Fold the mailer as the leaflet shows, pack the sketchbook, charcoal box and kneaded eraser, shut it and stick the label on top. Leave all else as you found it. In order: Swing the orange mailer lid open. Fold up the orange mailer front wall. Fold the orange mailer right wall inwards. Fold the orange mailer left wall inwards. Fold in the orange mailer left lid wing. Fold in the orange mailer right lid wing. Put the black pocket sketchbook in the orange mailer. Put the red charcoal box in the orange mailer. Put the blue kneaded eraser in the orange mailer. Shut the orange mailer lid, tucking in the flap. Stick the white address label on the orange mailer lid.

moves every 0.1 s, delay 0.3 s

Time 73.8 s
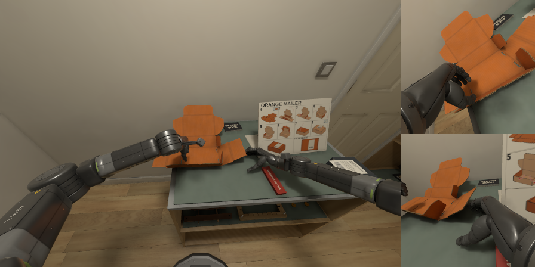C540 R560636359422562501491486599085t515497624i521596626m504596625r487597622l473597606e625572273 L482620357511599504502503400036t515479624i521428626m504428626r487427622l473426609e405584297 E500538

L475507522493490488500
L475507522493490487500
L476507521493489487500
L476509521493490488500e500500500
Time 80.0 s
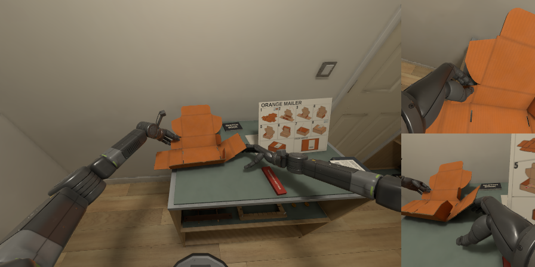C540 R555631361424565505491482598085t515497624i521596626m504596625r487597622l473597606e625570274 L466633397573567511546463419000t517459623i521446626m505449624r487453621l473452608e415590298 E500538

R480493495512508496500 L503500487514490504500
R482496494513510496500e493540482 L503502486515489503500t501469483i498526487r502504498
R484498493514511496500e489542481 L504503485515488502500
R485498493515512496500i501499499e486542482 L505506486514489501500
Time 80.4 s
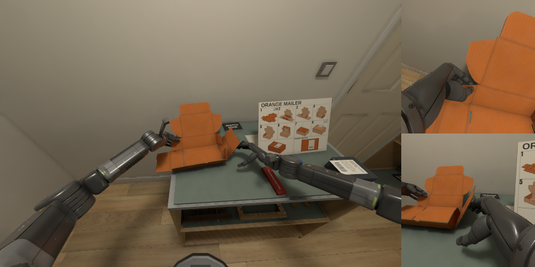C540 R546626360432568525500465594085t515497624i521597626m504596625r487597622l473597606e626579268 L467631392564567539562487422000t517458623i521445626m503449625r487453621l473452608e407598289 E500538

R485500492514512496500 L504508486514489501500
R483500494512510497500 L504511486515491500500t499470483i497526486e513526479
R481499496509508498500i501500500 L504513486515494499500
R478498498505504499500 L503513490509498499500
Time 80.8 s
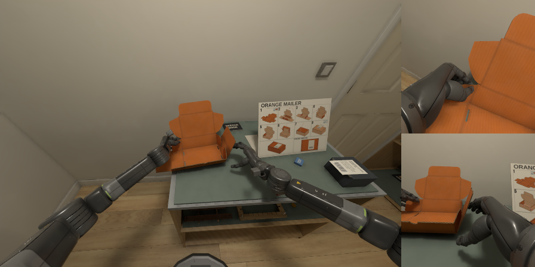C539 R540626359443565551513446583084t515497624i521596625m504596625r487597622l473597606e620597261 L468630388554556563573505432000t518457623i521445626m503449625r488453622l473452608e411609281 E500538

R478498499503501500500 L502512495503499499500t501469482i497523489m502509495
R486499501501500500500 L500511500499499500500
R494500501i501500501
Ri501500501
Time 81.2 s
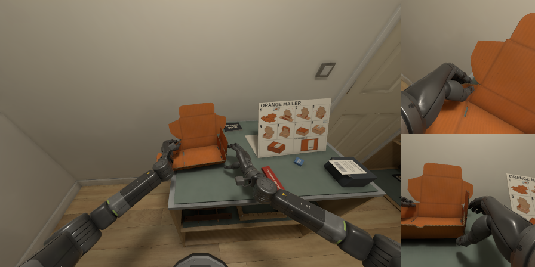C539 R533625358448560560518439577084t515497624i521596625m504596625r487597622l473597606e614605261 L469630385552544573576515437000t519457623i522445626m503449625r488452622l473452608e413615276 E500538

hold
hold
Lt499470483m499511494
hold
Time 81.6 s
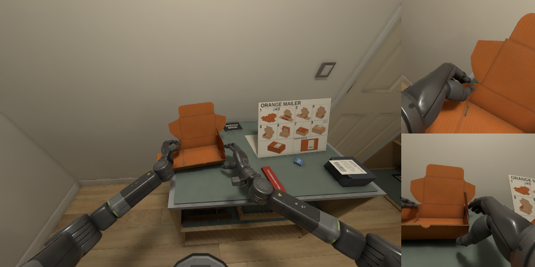C539 R530625358448560561518438576085t515497624i521597625m504596625r487597622l473597606e612607261 L469631385551544574576515437000t521456622i521445626m505448625r488452622l473452608e413615275 E500538

hold
Rt500504500i500496500m500495500r500497500l500495502
Ri500495500r500496500 Lm503509495
Rt500504500m500495500
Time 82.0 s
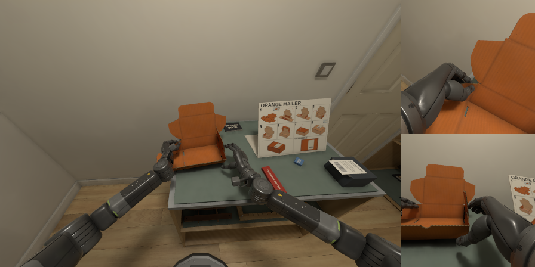C539 R530625358448560561518438577085t515497624i521597625m504596625r487597622l473597606e612607261 L469631385551544574576515437000t521456622i521445626m502449625r488452622l473452608e413615275 E500538

Rt500501500i500499500m500499500r500497500
Rt500506500i500497500m500498500
Rt500510500i500494500m500497500 Lt498471483
Rt500510500
Rt500497500i501499500m500501500l500498501
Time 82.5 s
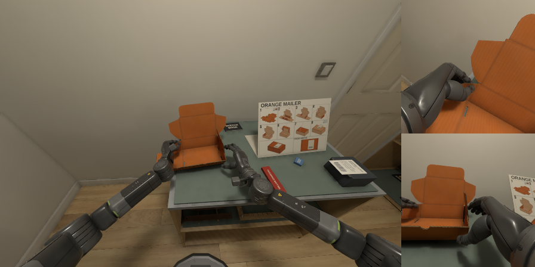C539 R530625358448560561518438577076t515502625i520593625m504591625r488592622l473592608e612607261 L469631385551544573576515437000t521456622i521445626m502449625r488452622l473452608e413615275 E500538

R499500502
R500499506501499499500i502500500
R500498509501498499500l500501500
R500498510501498500500 Lt497471483
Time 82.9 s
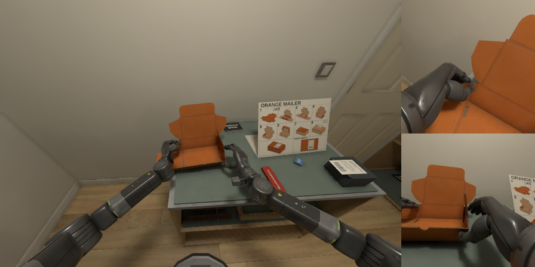C539 R530625358448560561518438577068t515508625i520590625m504590625r488591622l473591608e612607261 L469631385552544573576515437000t521456622i521445626m502449625r488452622l473452608e413615275 E500538

R500498510501498500500i501500501
R500498510502497499500
R500498510
R500498510501498499500 Lt496472484i498525488m503510494
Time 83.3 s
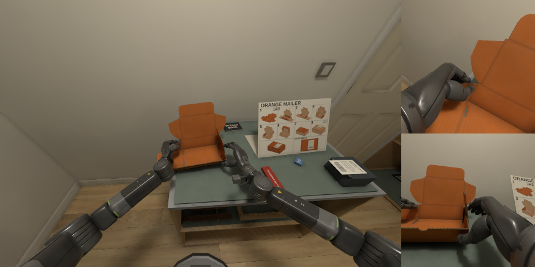C539 R531625361447559561516437576072t515504625i521590625m504591625r488591622l473592608e611607263 L469631385551544573576515437000t521456622i521444626m502449625r488452622l473452608e413615275 E500538

R500498508501498499500t500502500m500499500r500497500l500498501
Rt501506500i500498500m500498500r500495500l500496501
Rt501510500i500496500m500497500
hold
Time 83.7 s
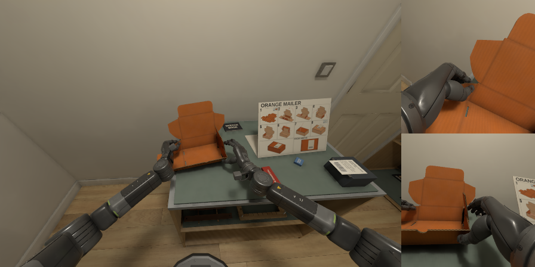C539 R531624365446559560513435575072t515503625i521590626m504591625r488591622l473592608e611606264 L469631385551544574577515438000t521456622i521444626m505448625r488452622l473452608e413615275 E500538

Rt500506500i500496500m500497500r500497500l500498500
R499500501t500503500i500496500m500497500r500496500l500496500
Rt500501500r500496500
R499499501501499500500t500505500i500495500m500498500 L501509499t492479490i499520491m498509496r500504498l500499501
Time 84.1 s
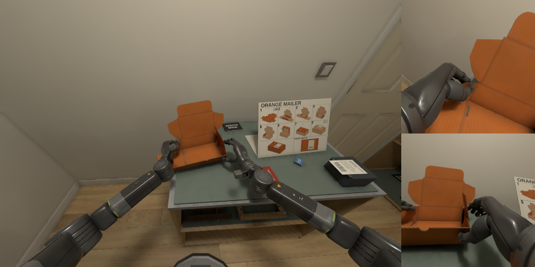C539 R531624366445558560513435575064t515510625i521590626m504588625r488586622l473588609e611606264 L469631385551544574577515438000t521455622i520444626m507448625r488452622l473452608e413615275 E500538

R500499502503499500500e497504498 L501511499t491485493i500517493m498507497r500503498
R501500503504500501500t500506500i500495500m500498500r500498500l500499500e495508496 L501512499t489488495i499514494m499506497
R501500504505500501500t500506500i501495500m500498500l500498500 Lt488491496i496512495m500505497
R501500504505499501500i501495500m500497500r500497500 L501510498t489492497i496511496m500504498r501502499
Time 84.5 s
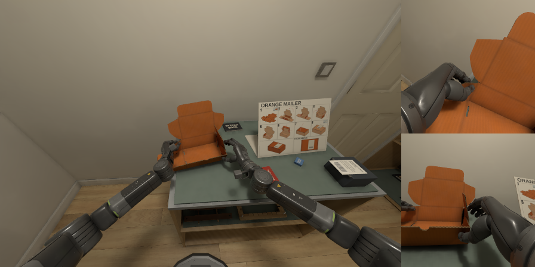C539 R531623366445558560512434574062t515510625i520588625m504585625r488582622l473584609e610607264 L469631385551544574577515438000t522456622i523444627m505448625r488452622l473451609e413616275 E500538

R501500504504499501500t500506499l499498500 L501510496t491493497
R501500503504500501500t500506499i500495500m500498500r500498500l499498500 L501509495t493493497m500504498
R501500503504500500500t500506499i500495500m500498500r500498500l500497500 L501507495t495494497r500502499
R499500502504498496500t500506500i500495500m500497500r500497500l500497500 L501507495i500509497l499500500
